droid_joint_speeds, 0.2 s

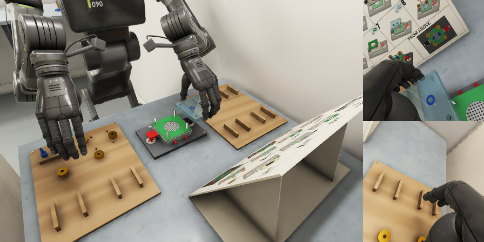R joints 25 17 -9 117 8 -104 24, 476 -245 112, 0 0 -100, 98 -21 0, 96, tips 15 -13 123, 21 102 126, 4 106 126, -13 107 122, -28 105 102. L joints 46 13 -46 99 14 -99 51, 517 60 102, -2 1 -100, -100 -9 2, 87, tips 15 4 125, 21 -97 125, 4 -98 126, -13 -99 121, -27 -95 107. Torso joints 356. Base. Camera 889 -249 446, -63 45 -64, 56 83 3

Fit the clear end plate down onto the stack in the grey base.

[0.00, 0.00, 0.00, 0.00, 0.00, 0.00, 0.00, 0.00, 0.000, 0.000, 0.000, 0.000, 0.000, 0.000, 0.000, 0.000, 0.000, 0.000, 0.000, 0.000, 0.000, 0.000, 0.000, 0.26, -0.10, -0.62, -0.01, 0.24, 0.01, 0.47, 0.25, 0.000, 0.000, 0.000, 0.000, 0.000, 0.000, 0.000, 0.000, 0.000, 0.000, 0.000, 0.000, 0.000, 0.000, 0.000, -0.001, 0.000, 0.000, 0.00]
